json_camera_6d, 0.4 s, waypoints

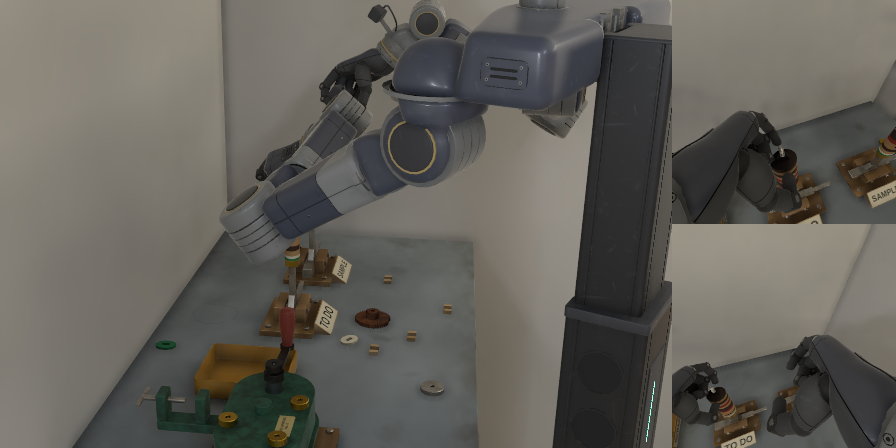R 4 -213 1740, -36 93 -4, -71 -24 66, 24, tips 16 20 107, 17 74 107, 7 44 74, -10 40 66, -21 39 59. L -82 -59 1689, 6 65 76, 99 6 -13, 24, tips 16 -19 107, 16 -75 108, 6 -42 71, -10 -41 62, -22 -40 55. Base. Camera 782, 1 -94 -34
{"right": {"position": [0.004, -0.213, 1.740], "rotation": [-0.607, -0.269, -0.747, -0.708, -0.243, 0.663], "gripper": 0.024, "thumb": [0.016, 0.020, 0.107], "index": [0.017, 0.074, 0.107], "middle": [0.007, 0.044, 0.074], "ring": [-0.010, 0.040, 0.066], "little": [-0.021, 0.039, 0.059]}, "left": {"position": [-0.082, -0.059, 1.689], "rotation": [0.125, -0.762, 0.636, 0.990, 0.058, -0.126], "gripper": 0.024, "thumb": [0.016, -0.019, 0.107], "index": [0.016, -0.075, 0.108], "middle": [0.006, -0.042, 0.071], "ring": [-0.010, -0.041, 0.062], "little": [-0.022, -0.040, 0.055]}, "base": [0.000, 0.000, 0.000]}

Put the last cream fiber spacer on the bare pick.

{"right": {"position": [0.004, -0.213, 1.740], "rotation": [-0.607, -0.269, -0.747, -0.708, -0.243, 0.663], "gripper": 0.024, "thumb": [0.016, 0.020, 0.107], "index": [0.017, 0.074, 0.107], "middle": [0.007, 0.043, 0.073], "ring": [-0.010, 0.040, 0.066], "little": [-0.021, 0.039, 0.058]}, "left": {"position": [-0.083, -0.064, 1.680], "rotation": [0.125, -0.762, 0.636, 0.990, 0.058, -0.126], "gripper": 0.030, "thumb": [0.015, -0.016, 0.107], "index": [0.016, -0.078, 0.108], "middle": [0.006, -0.043, 0.073], "ring": [-0.010, -0.041, 0.065], "little": [-0.022, -0.040, 0.058]}, "base": [0.000, 0.000, 0.000]}
